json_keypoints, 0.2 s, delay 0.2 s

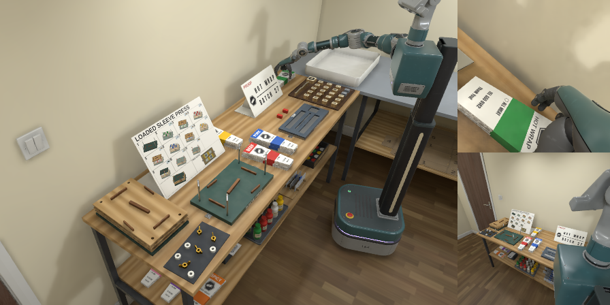R 670 -466 45, 0 0 -100, 97 -25 0, 83, tips 15 -2 124, 24 97 125, 6 96 125, -10 40 66, -22 39 59. Base. Camera 469 1699 1062, 20 -76 -61, -97 -26 0
{"arm": {"points": [671.0, -466.0, 164.7, 620.5, -453.1, 45.0, 720.4, -478.3, 44.5], "thumb": [15.2, -1.7, 124.1], "index": [23.6, 96.6, 125.4], "middle": [6.0, 96.2, 125.3], "ring": [-9.7, 39.9, 66.2], "little": [-21.6, 38.9, 59.4]}, "base": [0.0, 0.0, 0.000]}

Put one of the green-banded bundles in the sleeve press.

{"arm": {"points": [670.2, -466.5, 159.4, 621.5, -454.0, 39.6, 717.8, -478.5, 39.2], "thumb": [15.2, 1.0, 124.4], "index": [23.6, 93.7, 125.6], "middle": [6.0, 93.5, 125.3], "ring": [-9.7, 40.9, 66.2], "little": [-21.5, 39.1, 59.5]}}
